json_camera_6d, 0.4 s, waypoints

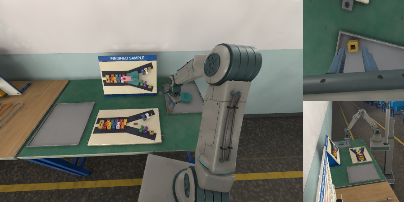R 142 31 793, 0 66 75, -37 -70 61, 33. Base. Head 12 49. Camera 669, 0 -66 -75
{"arm": {"position": [0.142, 0.031, 0.793], "rotation": [-0.929, 0.276, -0.246, -0.369, -0.697, 0.614], "gripper": 0.033}, "base": [0.000, 0.000, 0.000], "head": [0.209, 0.850]}

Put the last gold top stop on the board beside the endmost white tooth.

{"arm": {"position": [0.141, 0.052, 0.815], "rotation": [-0.929, 0.276, -0.248, -0.371, -0.698, 0.612], "gripper": 0.033}, "base": [0.000, 0.000, 0.000], "head": [0.209, 0.850]}
